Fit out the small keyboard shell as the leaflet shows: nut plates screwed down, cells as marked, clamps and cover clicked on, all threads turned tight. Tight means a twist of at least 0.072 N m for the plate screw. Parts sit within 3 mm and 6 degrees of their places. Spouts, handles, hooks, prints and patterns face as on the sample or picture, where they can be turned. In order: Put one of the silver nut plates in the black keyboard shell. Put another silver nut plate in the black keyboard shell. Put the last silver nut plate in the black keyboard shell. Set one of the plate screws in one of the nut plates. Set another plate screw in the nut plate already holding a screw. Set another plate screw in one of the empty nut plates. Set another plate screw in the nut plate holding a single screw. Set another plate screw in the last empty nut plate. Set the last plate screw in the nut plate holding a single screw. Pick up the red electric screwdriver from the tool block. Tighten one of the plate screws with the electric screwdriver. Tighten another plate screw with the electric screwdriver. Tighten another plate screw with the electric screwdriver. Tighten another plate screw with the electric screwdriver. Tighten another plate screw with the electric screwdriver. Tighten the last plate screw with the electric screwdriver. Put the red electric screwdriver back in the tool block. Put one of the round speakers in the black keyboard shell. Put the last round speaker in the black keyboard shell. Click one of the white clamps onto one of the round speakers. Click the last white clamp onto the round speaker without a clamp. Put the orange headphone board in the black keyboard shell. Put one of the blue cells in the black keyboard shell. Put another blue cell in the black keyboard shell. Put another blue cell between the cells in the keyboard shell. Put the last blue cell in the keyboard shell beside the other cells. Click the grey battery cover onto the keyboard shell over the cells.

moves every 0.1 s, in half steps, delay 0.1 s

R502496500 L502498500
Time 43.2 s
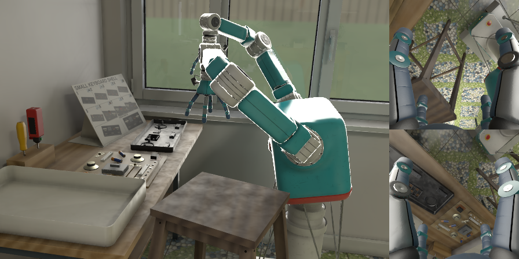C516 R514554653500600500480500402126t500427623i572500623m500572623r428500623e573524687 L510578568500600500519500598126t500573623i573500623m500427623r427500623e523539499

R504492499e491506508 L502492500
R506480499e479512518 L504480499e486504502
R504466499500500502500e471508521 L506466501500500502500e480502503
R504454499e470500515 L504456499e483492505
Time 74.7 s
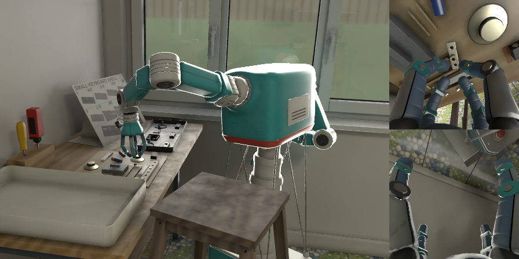C516 R596682704501600496416503554126t500427623i572500623m500572623r428500623e656629667 L443622582509599493500507600018t500515623i516500623m500484623r484500624e475535534

L504518497511500514500t500498500i497500499m500503499r504500499
L504518497510500510500t500494497i490500495m500510495r510500495
L502516498507500507500t500497499i496500498m500504498r505500498
L500516500t500493496i490500495m500510495r510500495
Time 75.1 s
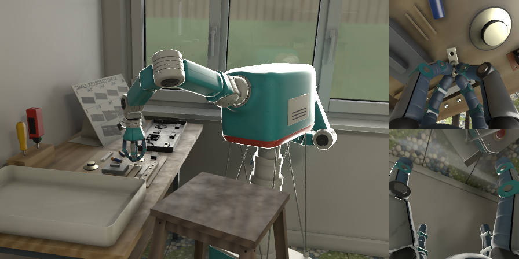C516 R596682704501600496416503554126t500427623i572500623m500572623r428500623e656629667 L444626582502600499499501600007t500511622i509500621m500491621r491500621e477534533

L500514500t500490495i486500492m500514492r514500492
L498512500t500502502i503500503m500497503r496500503
L496504503t500501501i501500501m500499501r499500501
L493502505t500503502i505500503m500496502r495500503
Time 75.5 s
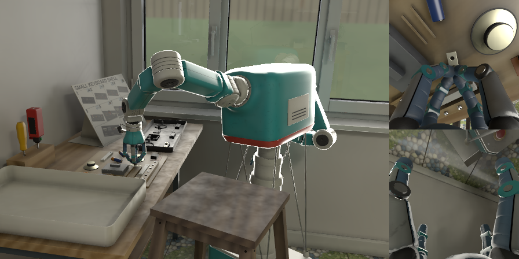C516 R596682704501600496416503554126t500427623i572500623m500572623r428500623e656629667 L443628582500600500500500600005t500509622i508500621m500491622r494500620e477535533

L486502511i503500501m500498501r494500503
L486502511m500499501r493500504
Lr493500504
Lr493500504
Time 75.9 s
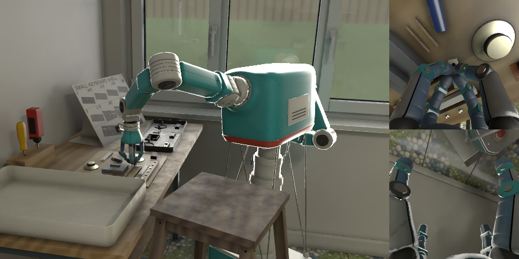C516 R596682704501600496416503554126t500427623i572500623m500572623r428500623e656629667 L441628584501600500499500600009t500511623i511500623m500489623r492500621e475536534

Lr492500504
Lr492500504
Lr491500504
L502496498t500507500i508500501m500492500r482500504
L502484498r480500504
L502472500498498498500t500506500i506500500m500494500r481500503
L500460500497494496500m500497500r493500500
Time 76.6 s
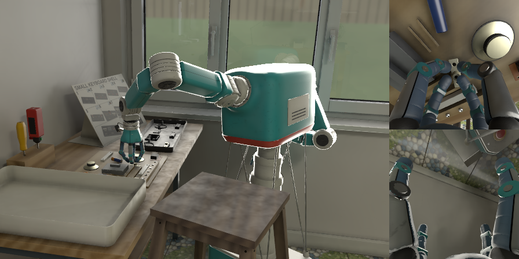C516 R596682704501600496416503554126t500427623i572500623m500572623r428500623e656629667 L441627584501600500499500600019t500516623i516500623m500484623r481500624e475536534

L498462502495486493500r504500499
L498478502492478489500r508500498
L498494500490476490500
L500498500490482492500r504500499
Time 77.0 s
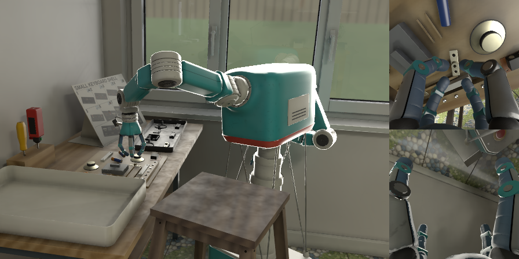C516 R596682704501600496416503554126t500427623i572500623m500572623r428500623e656629667 L441621584506600497490504599024t500519623i518500623m500481623r477500624e475535534

L500498500495490495500
hold
hold
hold
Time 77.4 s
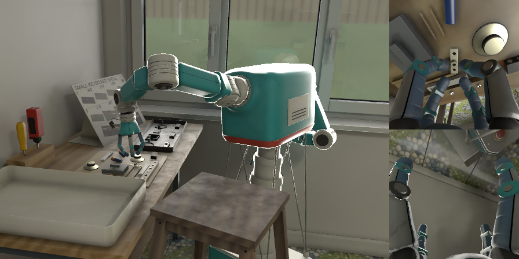C516 R596682704501600496416503554126t500427623i572500623m500572623r428500623e656629667 L441621584511599493481509598024t500519623i518500623m500481623r481500623e473537535

hold
L507510495
L513522492498500500500
L513526492
L509526494
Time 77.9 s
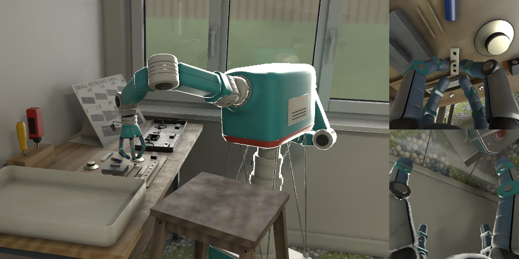C516 R596682704501600496416503554126t500427623i572500623m500572623r428500623e656629667 L442624583510599492481510598024t500519623i518500623m500481623r481500623e473537535

L506524497
L502520500
L500510500
L500502500
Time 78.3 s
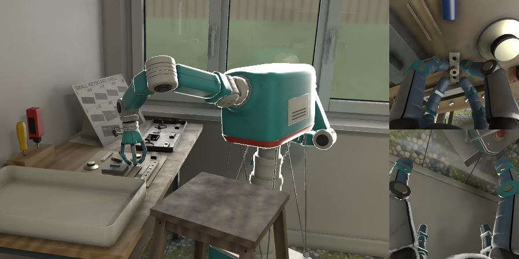C516 R596682704501600496416503554126t500427623i572500623m500572623r428500623e656629667 L443629582510599492481510598024t500519623i518500623m500481623r481500623e472539535

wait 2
Lt500495500i495500500m500505500r505500500
hold
Lt500494500m500505500r505500500
Lt500494500i495500500m500505500r506500500
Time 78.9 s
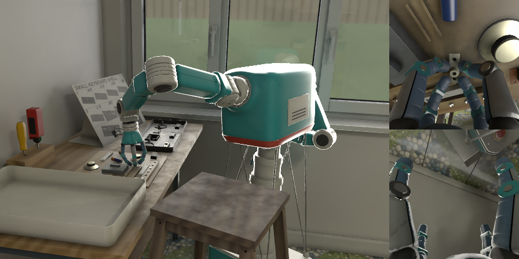C516 R596682704501600496416503554126t500427623i572500623m500572623r428500623e656629667 L443630582510599492481510598016t500515623i515500623m500485623r485500623e472539536

Lt500495500i495500500m500505500r506500500
Lt500494500i495500500m500505500r506500500
Lt500499500m500501500r506500500
Lt500494496i492500495m500509495r508500495
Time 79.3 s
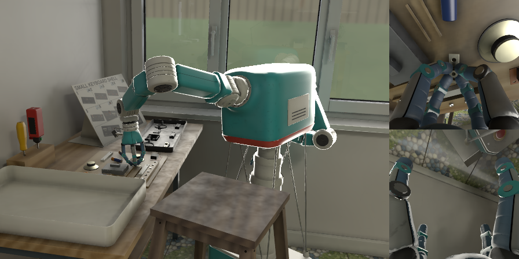C516 R596682704501600496416503554126t500427623i572500623m500572623r428500623e656629667 L443629582510599492481510598009t500510624i512500624m500488624r489500624e472539536

Lt500488492i484500490m500517489r516500489
Lt500484489i479500485m500522485r522500484
Lt500485491i480500487m500521486r521500486
hold
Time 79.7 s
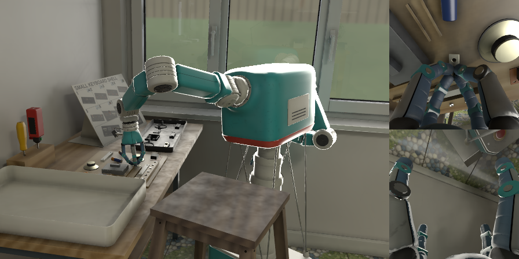C516 R596682704501600496416503554126t500427623i572500623m500572623r428500623e656629667 L443629582510599492481510598006t500509623i510500623m500489623r491500623e472539536

Lm500520487
hold
hold
L500486500502500502500
L500472500503500504500
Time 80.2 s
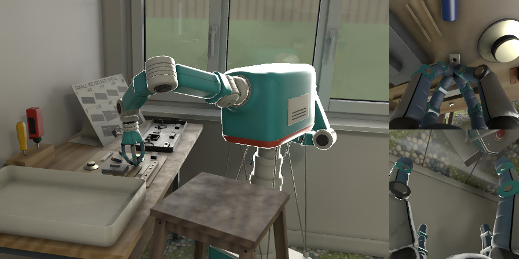C516 R596682704501600496416503554126t500427623i572500623m500572623r428500623e656629667 L443629582510599492481510598006t500509623i510500622m500490623r491500623e472539536

L502456500506500509500t500487492i484500490m500517489
L503448506510502512500
L512454532510510512500
L521466563508520509500
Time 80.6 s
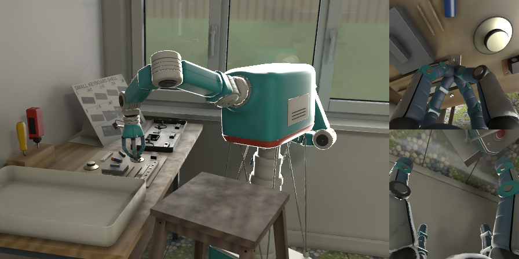C516 R596682704501600496416503554126t500427623i572500623m500572623r428500623e656629667 L443621583504600497481504598002t500507622i508500622m500491622r492500622e477534533

L527482589505528503500
L531496596500532500500
L531502600500532500500
L533500600500532500500
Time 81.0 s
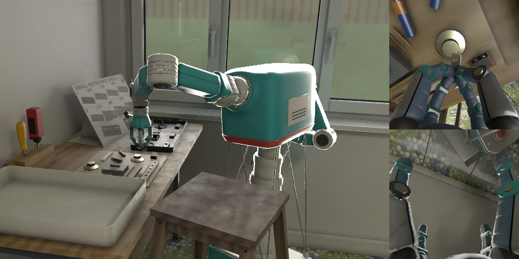C516 R596682704501600496416503554126t500427623i572500623m500572623r428500623e656629667 L449618600500600500500500600002t500507622i508500622m500491622r492500622e471538537

L533500600500532500500e437548570
L533500598502532500500
L531500600502532500500
L531500600500532500500
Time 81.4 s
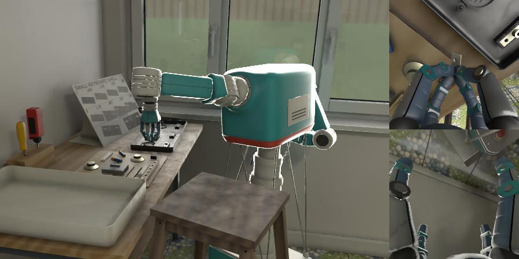C516 R596682704501600496416503554126t500427623i572500623m500572623r428500623e656629667 L456618621500600500524500597002t500507622i508500622m500491622r492500622e458549552

L533502600500532500500
L533502598500532500500
L533500596500532502500
L533500598502532502500
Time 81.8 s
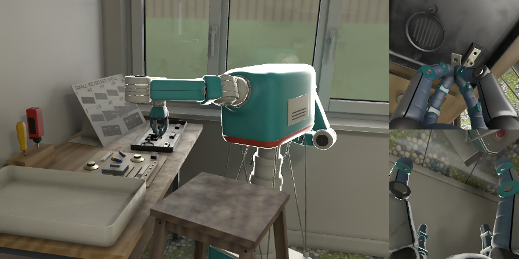C516 R596682704501600496416503554126t500427623i572500623m500572623r428500623e656629667 L462619643500600499547500588002t500507622i508500622m500491622r492500622e449558573

L531500600502532500500
L531500598500532500500
L530500594500532500500e512510604
L529502588502530500500e516504593
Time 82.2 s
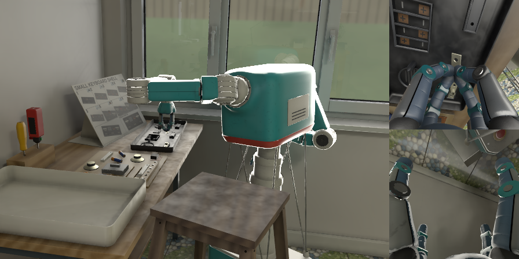C516 R596682704501600496416503554126t500427623i572500623m500572623r428500623e656629667 L469620665500600500567500575002t500507622i508500622m500491622r492500622e448563597

L524500569502522500500
L516500546500514502500
L508496523500508502500
hold
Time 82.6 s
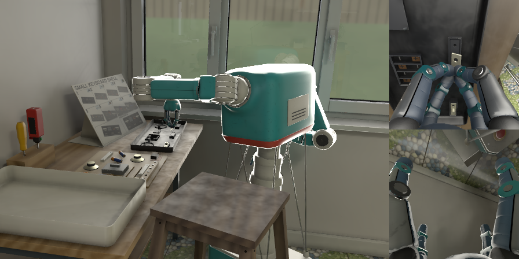C516 R596682704501600496416503554126t500427623i572500623m500572623r428500623e656629667 L474620681500600499579501561002t500507622i508500622m500491622r492500622e451564614

L500498498502500500500
L500498498
hold
L500502500499498506500
